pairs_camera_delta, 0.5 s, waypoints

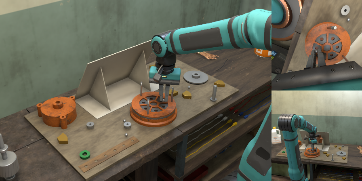R 107 27 1342, 1 84 54, -99 -8 14, 8. Camera 841, 0 -84 -54

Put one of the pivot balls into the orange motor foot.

position x=+0 y=+13 z=+15 grip=-8
